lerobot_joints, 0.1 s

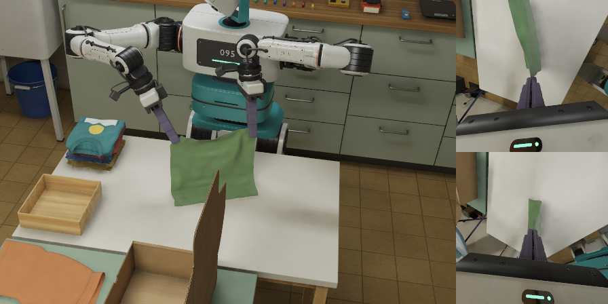R joints 101 42 -84 98 114 -76 120, 470 -73 194, 3 49 -87, -88 -39 -25, 2. L joints 118 34 -92 124 105 -97 25, 363 137 185, 20 15 -97, -87 -43 -25, 2. Torso joints 282. Base. Camera 1808 392 1184, -79 -18 -59, -25 97 3
{"right_j1.pos": 101.2, "right_j2.pos": 42.3, "right_j3.pos": -84.3, "right_j4.pos": 98.4, "right_j5.pos": 114.1, "right_j6.pos": -76.0, "right_j7.pos": 120.0, "right_grip.pos": 1, "left_j1.pos": 118.1, "left_j2.pos": 33.8, "left_j3.pos": -91.8, "left_j4.pos": 123.5, "left_j5.pos": 105.1, "left_j6.pos": -97.4, "left_j7.pos": 25.3, "left_grip.pos": 1, "t1.pos": 281.7, "forward.pos": 0.0, "left.pos": 0.0, "turn_left.pos": 0.0}

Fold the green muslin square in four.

{"right_j1.pos": 101.3, "right_j2.pos": 44.5, "right_j3.pos": -86.7, "right_j4.pos": 101.7, "right_j5.pos": 114.6, "right_j6.pos": -74.9, "right_j7.pos": 120.5, "right_grip.pos": 0, "left_j1.pos": 116.7, "left_j2.pos": 32.7, "left_j3.pos": -92.4, "left_j4.pos": 125.9, "left_j5.pos": 105.1, "left_j6.pos": -95.6, "left_j7.pos": 28.8, "left_grip.pos": 1, "t1.pos": 281.8, "forward.pos": 0.0, "left.pos": 0.0, "turn_left.pos": 0.0}
